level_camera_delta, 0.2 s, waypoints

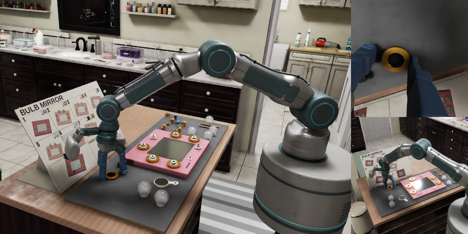R -214 585 891, -8 100 -5, -83 -10 -55, 62. Base. Camera 609, 2 37 93, 100 -6 0

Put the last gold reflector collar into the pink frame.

R500500500500500500483 B500500500
